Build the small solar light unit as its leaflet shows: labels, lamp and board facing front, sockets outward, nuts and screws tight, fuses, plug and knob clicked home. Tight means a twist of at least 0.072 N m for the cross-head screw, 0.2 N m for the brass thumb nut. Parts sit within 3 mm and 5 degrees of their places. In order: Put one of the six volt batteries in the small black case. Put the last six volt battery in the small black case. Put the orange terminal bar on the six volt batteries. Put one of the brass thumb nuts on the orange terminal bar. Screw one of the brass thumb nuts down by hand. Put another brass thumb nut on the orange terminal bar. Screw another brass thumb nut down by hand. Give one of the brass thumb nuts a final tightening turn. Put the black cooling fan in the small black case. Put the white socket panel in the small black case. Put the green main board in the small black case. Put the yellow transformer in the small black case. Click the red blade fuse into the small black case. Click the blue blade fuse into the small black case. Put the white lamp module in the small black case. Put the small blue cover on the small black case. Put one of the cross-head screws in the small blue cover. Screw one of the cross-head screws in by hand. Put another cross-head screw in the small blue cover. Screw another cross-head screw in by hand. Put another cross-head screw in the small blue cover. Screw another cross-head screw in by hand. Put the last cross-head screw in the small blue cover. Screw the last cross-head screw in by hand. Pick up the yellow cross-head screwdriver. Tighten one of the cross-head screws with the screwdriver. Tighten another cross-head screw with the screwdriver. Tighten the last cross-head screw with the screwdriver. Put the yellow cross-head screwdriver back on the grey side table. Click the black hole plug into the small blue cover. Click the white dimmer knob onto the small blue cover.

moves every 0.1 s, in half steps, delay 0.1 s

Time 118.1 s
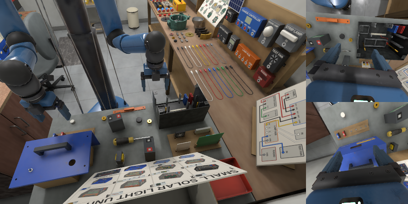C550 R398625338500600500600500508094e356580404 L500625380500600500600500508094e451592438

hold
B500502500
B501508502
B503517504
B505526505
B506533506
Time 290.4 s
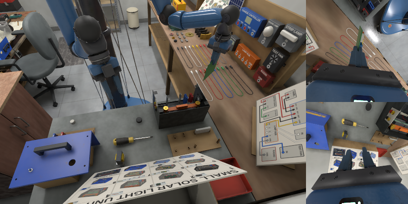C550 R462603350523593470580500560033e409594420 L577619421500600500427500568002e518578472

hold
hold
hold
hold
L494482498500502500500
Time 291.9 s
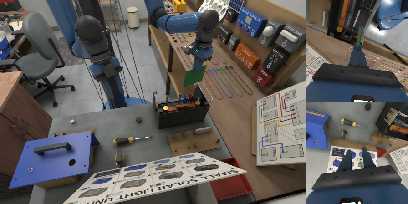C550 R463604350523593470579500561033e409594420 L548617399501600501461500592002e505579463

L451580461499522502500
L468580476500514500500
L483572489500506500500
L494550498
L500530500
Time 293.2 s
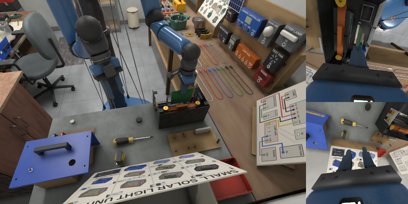C550 R463604350523593470579500561033e409594420 L537642390500600501478499598002e500579461

hold
hold
hold
L494504498500504500500
L488508495
L490510494500502500500
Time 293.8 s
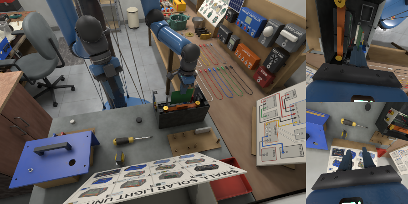C550 R463604350523593470579500561033e409594420 L536643389500600501480499598002e500579460

L493510496500502500500
L496510499
L499510502
hold
hold
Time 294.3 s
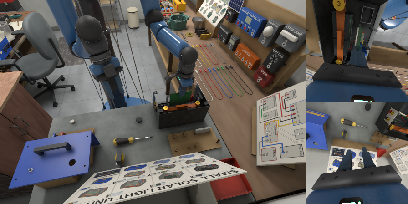C550 R463604350523593470579500561033e409594420 L535646389500600500480500598002e499579460

hold
L500514503
L500530503
L499540502
L499542502
L499534502
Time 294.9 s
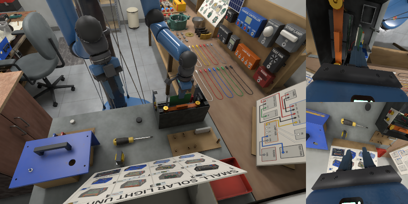C550 R463604350523593470579500561033e409594420 L535651389500600500480500598002e500578459

L499522502
L499510502
hold
hold
L500502503500500500514
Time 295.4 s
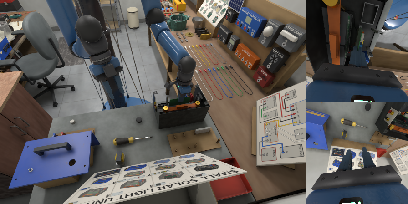C550 R463604350523593470579500561033e409594420 L535657389500600500480500598002e501577458

hold
hold
hold
hold
hold
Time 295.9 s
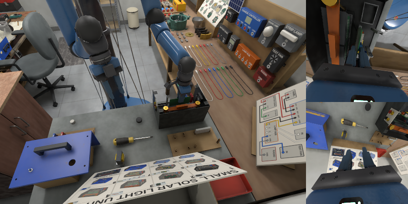C550 R463604350523593470579500561033e409594420 L535657389500600500480500598013e500577458

R500504497499496502500 L500492500
R500510494498488506500 L500478500
R498522487495474512505 L502462504498502499500
R498538477493456518500 L504450511500504497500
R499552470491440523500 L508438525500508497500
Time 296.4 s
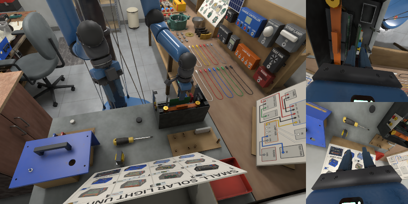C550 R463606348522593471572505569033e409594420 L535652389501600500481501598016e500579460

R499564465489426528500 L515426541497514495500
R498570462490418531500 L522424558497520492500
R497572461490416531500 L527428573496524489500
R497570461491414529500 L529436583495526488500
R497570461492414528500 L531442587496528486500
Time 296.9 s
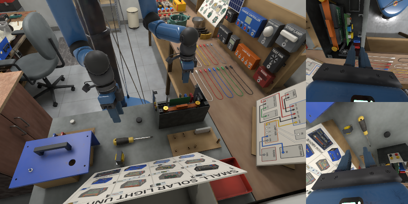C550 R463624338515596476506523597038e411593415 L540633402507600495496505600016e496586473

R497570461494414526500 L533448591497530485500
R497572461495414527500 L534450592499530483500
R498572459496414526500 L534452592499530483500
R498570459498414524500 L534452592499530483500
R497566461497418521500 L534452592501530483500
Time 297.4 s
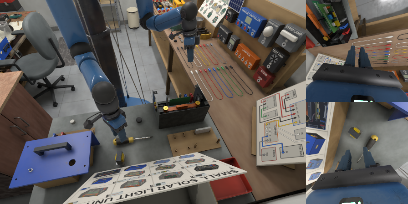C550 R462647326507598483422517560038e416591406 L550617429520597487528507596016e490592490

R496560465499426520500 L533454591501528483500
R498550472500436516500 L528458581500526484500
R498538477501448511500 L524464568502520486500
R499528483501464508500 L518474550502514488500
R499518489500478506500 L512484532501510493500
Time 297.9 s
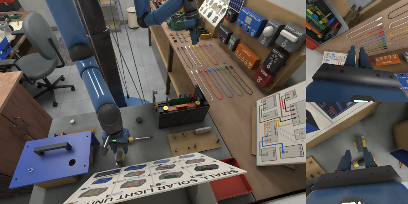C550 R461661318502599486400502503038e422587395 L557605451530593481550502587016e484594500

R500508494500488503500 L507490516501506496500
hold
hold
R500500500
hold
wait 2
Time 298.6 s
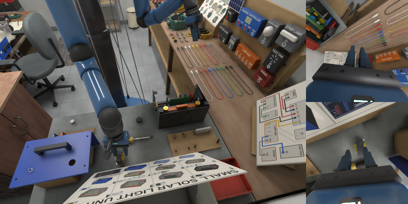C550 R461663316501599486400500495038e423586392 L558603454532593480553500585016e484594501

hold
hold
R502498501
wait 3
R494500500500502500500
R489500501500504500500
R486500501500506500500
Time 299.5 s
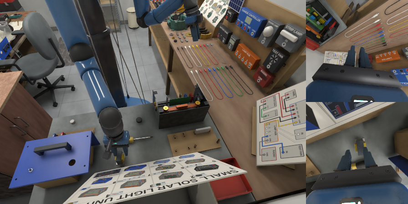C550 R461663316501599486400500496038e423586392 L558603454532593480553500585016e484594501

R489500501
R493500499500502500500
R497500500
hold
hold
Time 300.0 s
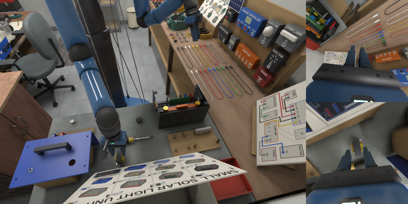C550 R459663316500599486400500499038e422586393 L558603454532593480553500585016e484594501

hold
R497510500
R496522499
R497524500
R500518500
R500510500
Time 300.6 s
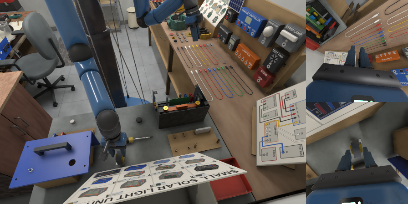C550 R458667317500599486400500499038e422586392 L558603454532593480553500585016e484594501

hold
hold
R500498500500500500462
hold
hold
